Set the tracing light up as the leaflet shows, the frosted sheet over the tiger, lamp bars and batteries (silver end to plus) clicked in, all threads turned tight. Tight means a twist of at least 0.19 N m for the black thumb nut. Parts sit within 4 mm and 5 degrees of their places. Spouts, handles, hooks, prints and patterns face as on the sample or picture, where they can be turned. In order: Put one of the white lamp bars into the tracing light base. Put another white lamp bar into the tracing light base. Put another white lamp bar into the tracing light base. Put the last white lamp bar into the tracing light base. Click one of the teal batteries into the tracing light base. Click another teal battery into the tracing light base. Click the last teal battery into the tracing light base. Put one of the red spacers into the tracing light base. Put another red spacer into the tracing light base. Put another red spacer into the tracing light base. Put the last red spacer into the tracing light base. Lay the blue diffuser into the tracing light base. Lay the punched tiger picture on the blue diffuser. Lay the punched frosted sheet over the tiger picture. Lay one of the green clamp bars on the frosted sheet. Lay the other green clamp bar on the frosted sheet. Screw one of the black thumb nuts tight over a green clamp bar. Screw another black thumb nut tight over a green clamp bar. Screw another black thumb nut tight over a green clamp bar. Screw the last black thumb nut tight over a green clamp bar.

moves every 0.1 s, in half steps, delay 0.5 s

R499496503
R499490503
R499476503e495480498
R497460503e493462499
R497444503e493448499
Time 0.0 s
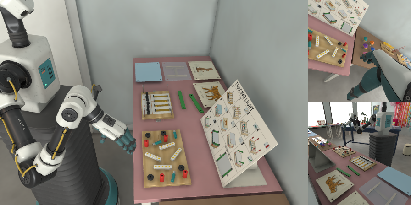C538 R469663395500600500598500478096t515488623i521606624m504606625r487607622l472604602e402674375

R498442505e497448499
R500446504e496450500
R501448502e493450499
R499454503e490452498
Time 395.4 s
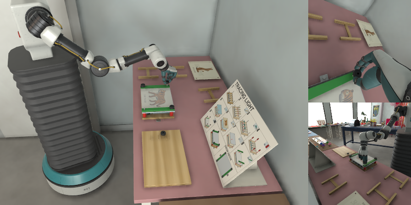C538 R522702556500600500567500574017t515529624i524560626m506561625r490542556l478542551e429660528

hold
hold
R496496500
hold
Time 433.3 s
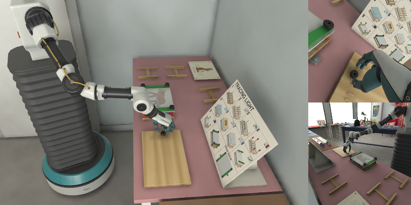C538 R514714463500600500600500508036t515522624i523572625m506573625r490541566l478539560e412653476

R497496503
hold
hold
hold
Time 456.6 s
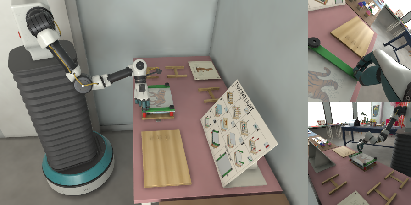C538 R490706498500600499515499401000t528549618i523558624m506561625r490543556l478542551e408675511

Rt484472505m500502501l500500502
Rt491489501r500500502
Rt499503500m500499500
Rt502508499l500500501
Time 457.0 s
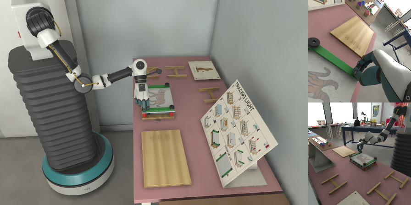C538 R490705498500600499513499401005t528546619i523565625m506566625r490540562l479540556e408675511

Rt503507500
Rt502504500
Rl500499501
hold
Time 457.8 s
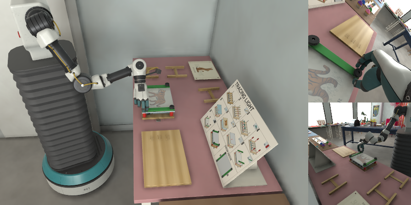C538 R489706499499600499514499401030t515524625i524569625m506569625r490540566l478539559e408675511

R498498501500430500500
R498498501500416500500
R498496501502414499500
R498496501502414499500
R499496503502416499500
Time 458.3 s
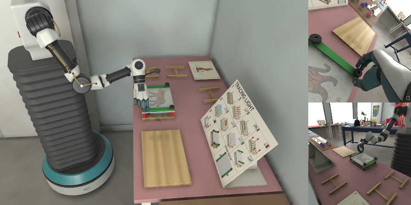C538 R489706499499600499526500403029t515525625i524569625m506568625r490540566l478539560e404676508

R499496503500434500500
R501496502500454500500
R502498504502476499500
hold
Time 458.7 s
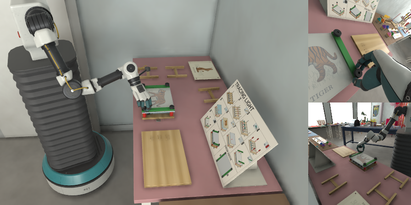C538 R489706499499600499572500431028t515525625i524568625m506568625r490540566l478539560e394674491

hold
hold
hold
hold
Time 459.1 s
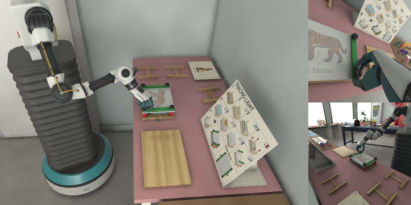C538 R489706498499600499594500466028t515525625i524568625m506568625r490540566l478539560e391668479

hold
hold
R501498502
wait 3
Rt500506500i500495500m500495500
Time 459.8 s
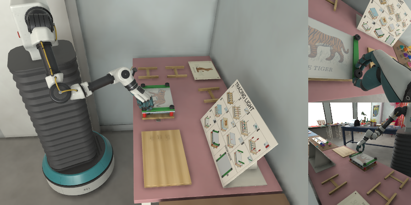C538 R490707499500600500595500468028t515525625i524568625m506568625r490540566l478539560e391668478

hold
Ri500495500m500495500
Rt500500499i500495500m500495500
Ri500495500m500499499
Ri500495500m500500499
Rt500502500i500499500m500498499
Rt501514497i499495498m500493498r500500498l501501499
Rt503526492i498490496m500488496r500500497l501501497
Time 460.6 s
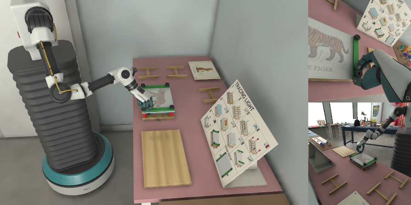C538 R489706499500600500595500468021t515528625i524563625m506564626r490540566l478539560e391668478

Rt504532487i497486494m499485493
R498496501500506500500m499485493r500500497l501500497
R497496499500520500500i497486494m499484493r500500497l500500498
R497494499498532501500t504530488i497485494l500500498
R496494500498536501500r500500497l500500498
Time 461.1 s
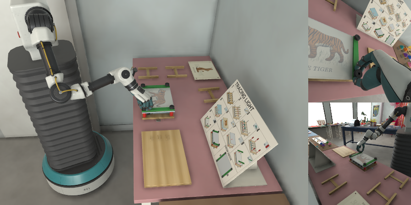C538 R490707499500600500595500468017t515528624i524559625m506562625r490540565l479539558e391668478

R496496500498536501500
R495496498500538500500m500483492r500500497l500501498
R495496498500538500500
R495496498498538501500
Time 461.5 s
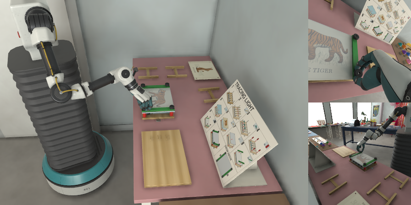C538 R489707499500600500591500458016t513530624i524559625m506562625r490540561l479540555e391670482

R493496499498538501500t509529488i497487495m498481491r499501498l500501498
R492496497498538501500
R490496498498538501500
R490496496499540503500t509528489m499479490r500502499
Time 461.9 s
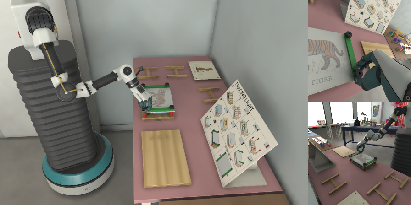C538 R490707499500600500578500437016t511530624i524558625m507564626r491540558l479540553e394674491

R490496496499540503500
R490496496499540503500
R488496496498540501500
R487496495498540501500t512528489i497490496m496477489
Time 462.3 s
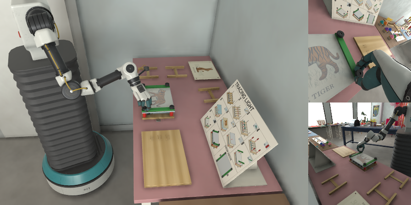C538 R490706499501600500561500421014t512531623i524557625m506565626r490541557l478541551e398676499

R487496495499540503500
R485496495499540503500t507528489m497480492
R481496497499532503500t501526489i498490496m500479492
R480494498499520503500m501479492
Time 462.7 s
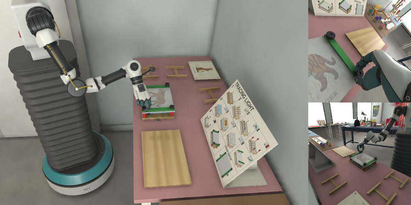C538 R490706499500600500540500408014t510532623i524555624m509566626r490543556l478541551e402676506

hold
R481496497t497522490i497490495m498477490
hold
Rt497517493i498492497m499482493
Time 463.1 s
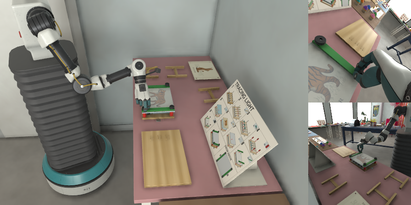C538 R491707499501600500518500402004t522540622i523553624m506566627r490543556l478541551e407675511

Rt499506498i500497499m501494498
Rt500499500i501501500m501501500
Rt500497500i500503500m500503500
Rt499495499i500504499m500505499
Rt494488501i500512499m499506498r500500503l500500503
Rt491486502i499512500m499503499r500499504l500499503
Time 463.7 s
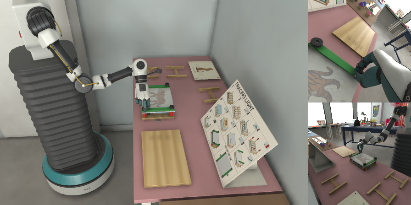C538 R491706499501600500515499401005t522539622i523553624m507566627r490543556l478541551e408675511

Rt489486502i499512500m499499499r500498507l501498506
Rt494494501i498505500r500499504
Rt499500500i499500500m500497499r500500504l500500503
Rt501503500i499497501r500500502l500500502
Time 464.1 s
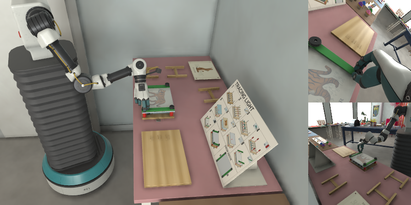C538 R490706499501600500515500401013t524536622i526559625m508569627r490543556l478541551e407675511

Rm500499500r500500502l500500502
Rr500500502
Rr500500502
Rr500499501
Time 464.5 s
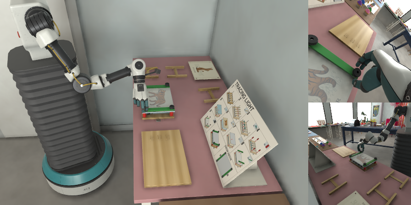C538 R488706498500600499514500401036t514521624i525572625m507571626r490541562l479539557e407675511

hold
R496496502
hold
hold
hold
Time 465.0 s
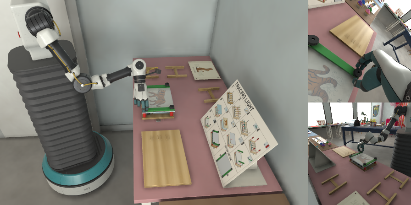C538 R489706498499600499514500401030t515524624i524569626m507569625r490540566l478539559e408675511

R498496501500488500500t500503500i500497500m500498500
R498496501500472500500t501509498i499494498m500495498r500500498l500500499
R498496501500448500500t501504499i500497499m500498499r499500500l501500500
R498496501500428500500t500498500i500502500m500501500r500500501
R498496501500418500500r500500501
R498496501502416499500t499497501
R498496501502414499500
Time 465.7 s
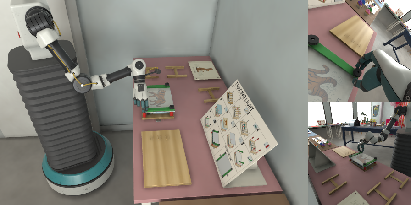C538 R489706499499600499516500401030t515524624i524569626m507569625r490540566l478539559e407675511

R499496503502416499500
R499496503500432500500
R501496502500454500500
R501496502502476499500
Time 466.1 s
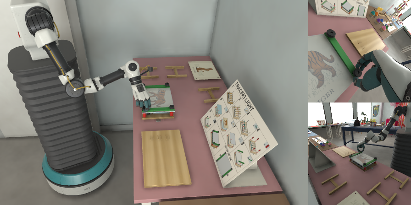C538 R489706498499600499561500421027t515526624i523568625m507568625r490540566l479539559e396676496

hold
R499498503
hold
hold
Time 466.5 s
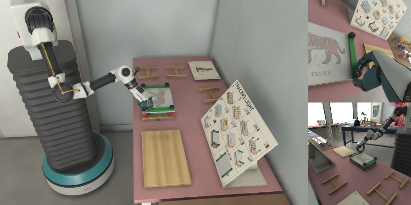C538 R489706498499600499591500458028t515525624i523568625m507568625r490540566l479539559e391670482

hold
hold
R501498502
R503498501
hold
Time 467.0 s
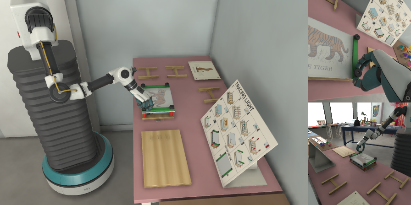C538 R489706498500600500595500468028t515525624i523568625m507568625r490540566l479539559e391667477

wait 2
Rt500506500i500496500m500496500
hold
Ri500495500m500496500
Rt501500500i500495500m500496500
Ri500495500m500496500
Rt501506498i500498499m500498499
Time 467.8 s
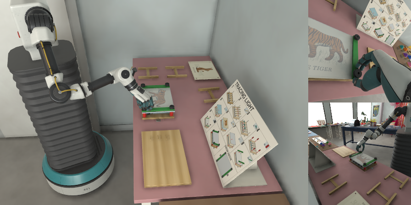C538 R489706498500600500595500468028t515525624i523568625m507568625r490540566l479539559e391667477

Rt501519494i499494497m499494497r500501498l500500499
Rt503530489i498489496m499490495r500500497l500500497
R499498503498506501500t503532487i498487495m499488494
R498498501498520501500t503530488i498486495r500500497
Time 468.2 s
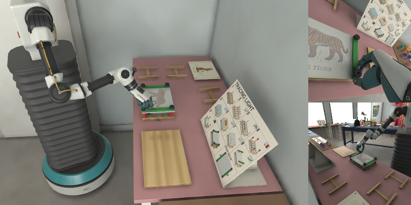C538 R489706498500600500595500468021t515527625i524563626m507563625r490540566l479539559e391667477

R498498501500532500500m500487494r500500497l501501498
R500498500500536500500l501501498
R498498501500536500500t505529488r500500497l500501498
R498496501498536501500
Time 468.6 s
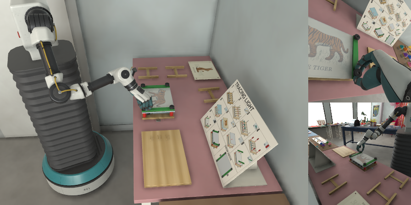C538 R489706498500600500594500467017t515531624i524562625m506562624r490540563l479540557e391668478

R496498500498538501500t508529488r500501497l500500498
R496498500498538501500
R496496500500538500500t511529489m498485494r500501498l500501498
R495496498500538500500t513528488m498484493l500501498
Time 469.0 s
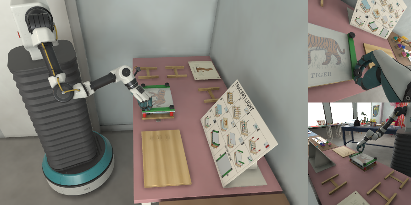C538 R489706499500600500586500449016t512531624i525561625m507563624r490540561l479540555e392671484

R493496499498538501500t515529489r499501499
R493496499498538501500
R496496502500538500500t515529488i496486495m499487494r499501499
R498496501500538500500
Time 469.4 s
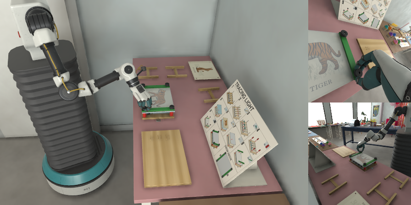C538 R489706499500600500570500428015t508532623i525560624m507564625r490541558l479541552e396675495

R499496503500536500500t517528488i495484494r500501499
R499496503498536501500
R496496502500538500500t520528488
R497496503500538500500
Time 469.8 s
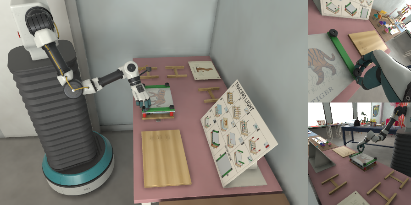C538 R489706498500600500553500415014t509533623i526562625m506562624r490542557l478542551e398676500

R502494506499530498500t519527488i497481493m500494498
hold
Rt509525490i498484495m500495498
Rt508527489i498481494m500494498
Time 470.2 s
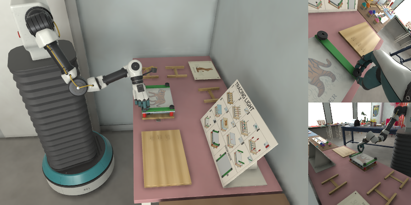C538 R488707498499600499527500404011t508534623i523563625m506557622r490543556l478542551e404676508

R510496504502500499500
hold
R510496504t510525489i497479493m499495498
hold
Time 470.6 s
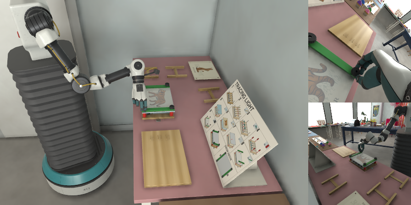C538 R487707498499600499514499401007t511536622i523564626m506553621r490543556l478542551e406675511

Rt509516494i498485495m500501500r500499502l500499501
Rt508499500i499497498m501511503r500499503l501498505
Rt507486502i499504499m501517504r500498508
Rt508485502i499505499m501518504r500499505l501499507
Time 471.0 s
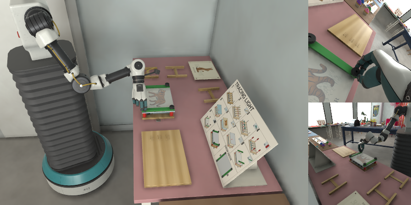C538 R487707498499600499513499401003t508540622i524564626m506551621r490543556l478542551e407675511

Rt509485502i500505499
Rt505492501i500503500m500504501r500500502
Rt501498500i500501500r500500502
Rt499502501m500499500r500500502
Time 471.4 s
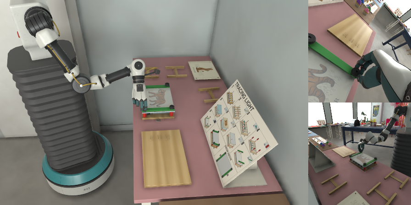C538 R487707498499600499513499401012t508536622i524565625m506560623r490541560l479540555e407675511

Rt498503500r500500502
hold
R498496501
hold
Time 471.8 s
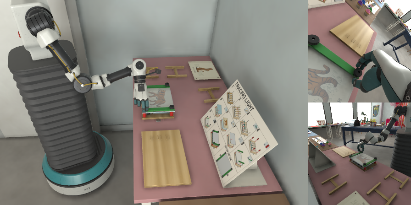C538 R489707499499600500514500401034t517522624i524570625m506570626r490541564l479539559e408675511

hold
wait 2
R496496502
hold
hold
